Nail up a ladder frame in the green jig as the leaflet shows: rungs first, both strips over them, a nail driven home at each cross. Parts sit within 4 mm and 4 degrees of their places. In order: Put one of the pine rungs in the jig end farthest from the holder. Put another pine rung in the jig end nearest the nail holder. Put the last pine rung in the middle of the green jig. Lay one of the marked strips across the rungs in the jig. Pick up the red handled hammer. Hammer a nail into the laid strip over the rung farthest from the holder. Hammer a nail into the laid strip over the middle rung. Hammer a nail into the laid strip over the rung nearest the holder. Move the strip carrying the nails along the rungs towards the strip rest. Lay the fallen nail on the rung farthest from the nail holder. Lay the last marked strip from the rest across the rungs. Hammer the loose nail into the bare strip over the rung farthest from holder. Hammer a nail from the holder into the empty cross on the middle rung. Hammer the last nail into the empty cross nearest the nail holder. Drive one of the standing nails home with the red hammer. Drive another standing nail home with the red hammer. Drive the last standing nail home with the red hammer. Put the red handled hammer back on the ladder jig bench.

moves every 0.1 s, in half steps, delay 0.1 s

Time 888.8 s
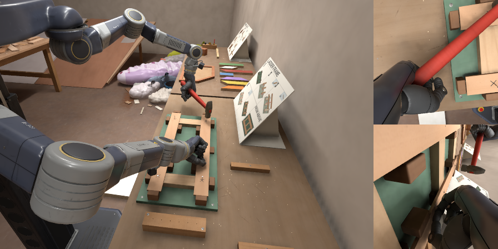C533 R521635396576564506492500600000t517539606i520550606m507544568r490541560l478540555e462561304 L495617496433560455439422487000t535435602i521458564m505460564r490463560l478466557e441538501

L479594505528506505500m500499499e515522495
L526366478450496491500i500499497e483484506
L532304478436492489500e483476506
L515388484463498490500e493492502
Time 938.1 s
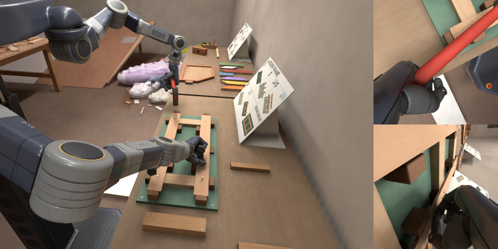C533 R521635396577564506492500600000t517539606i520551607m507544568r490541560l478540555e462561304 L471616507426564480434426509000t535435602i521458564m505460564r490463560l478466558e423531508

L493538502509498503500e508512500
L529328475443514487500e465464502
L525316474445514486500e470462499
Rt501501500 L508414483470508491500m501499498
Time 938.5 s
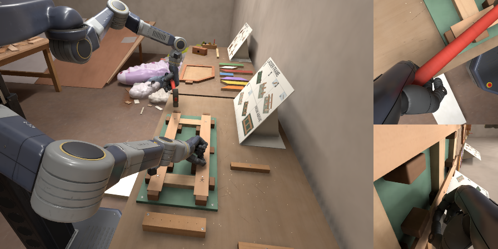C533 R521635396577564506492500600000t517539605i520550606m507544568r490541560l478540555e462561304 L472611506426563478434427514000t535435602i521458564m505460564r490463560l478466558e424532507

Lr499493492
Li500499496
L499496499
Ll499493490
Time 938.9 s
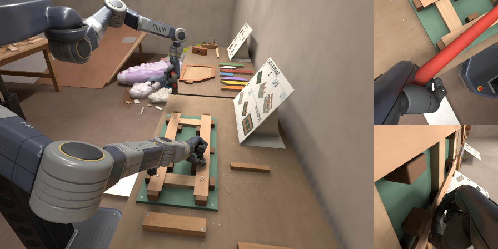C533 R521635396577564506492500600000t517539606i520550606m507544568r490541560l478540555e462561304 L472607505426562476433428520000t535435602i521458564m506460564r490463560l478466558e422530507

hold
hold
L482626519540490508500e518526501
L465738536578482514500e552556497
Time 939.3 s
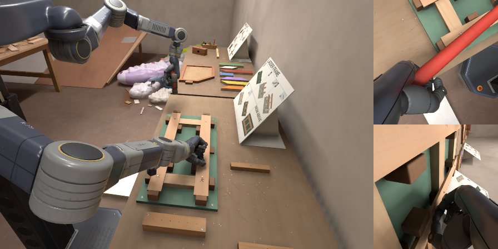C533 R521635396577564506492500600000t517539606i520551607m507544568r490541560l478540555e462561304 L472609506426563477434427515000t535435602i521458563m506460564r490463560l478466557e422530507

Rt501502499 L483590509527494504500r498493492e517520500
L519352468452510487500m499499499e463462504
Ri500500501 L508404483474506492500e476474502
Rt501505498i500497499m500500499 L482622519543494505500r499493492l500493490e534536496
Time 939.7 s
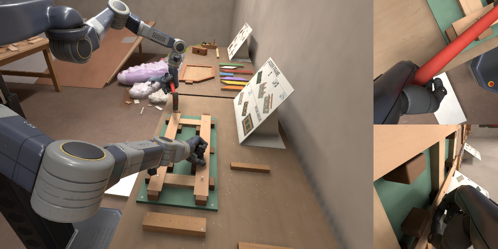C533 R521635396577564506492500600000t517539606i520550606m507544568r490541560l478540555e462561304 L471615506425563480434425509000t535435602i521458563m505460564r490463560l478466557e424532507

Rt501507497i501495497m500500497r500501498l501500498 L485612519533494506500e532534498
Rr500501497l501501498 L518390478460508492500e473474502
Ri500495498m500500497l500501498 L514374480462508491500i500499498r500493493e468466502
Rm500501498r499501498l500501498 L488578510527496501500l500493490e521522498
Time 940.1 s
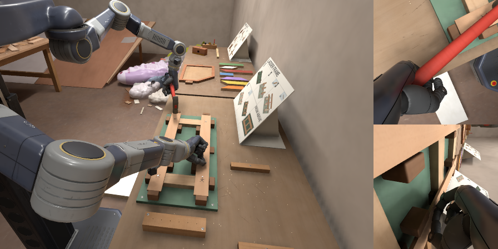C533 R521634396577564506492500600000t518540605i521550606m507544566r490542558l479541553e462561304 L471617507425563480435425508000t535435602i521458563m505460564r490463560l478466557e425533507

Rm500501498 L479636522543492508500
Rt501504498i501497498m500501498r500501498l500501498 L508438486479506496500m501499498e486484500
Rt500501500i500499500m500500499r500500499l500500499 L518354476454510490500i501498498e465462502
Rm500499502r500499502l501499502 L493528504511498500500e510508498
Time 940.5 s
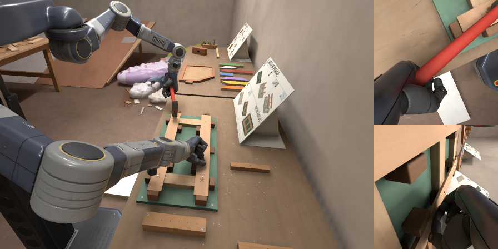C533 R521635396577564506492500600000t517540605i520550606m507545563r490543556l478542551e462561304 L470620507425563482435424506000t535435602i521458564m505460564r490463560l478466557e425533507

Rm500499504r500499503 L475650526550490509500e545544496
Rt501502499i501499499r500499503l501499503 L500490494494502500500r499493493
Rm500500503 L522340471449510490500l500493490e462460502
Rt501503499i500498500r500499502 L498482496500502497500i500499497e503488497
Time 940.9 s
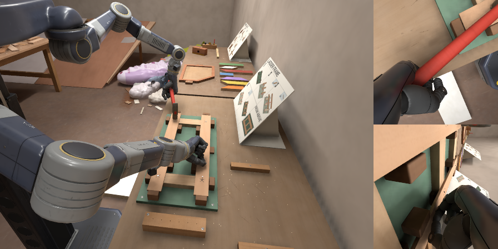C533 R521635396577564506492500600000t517539606i520550606m507544566r490542559l479541554e462561304 L470622508424563482436423504000t535435602i521457564m506460564r490463560l478466557e425535507

Rt501506498i500496499m499500500r499500500 L477656525551490507500i499499496e547544495
Rt501506497i501495498m500500497r500501498l500501498 L494536503509498503500m499499499e510516501
Rt501506497r500501497 L523340470446510490500e462462502
Ri501495498m500500497 L504442490486504495500e489482500
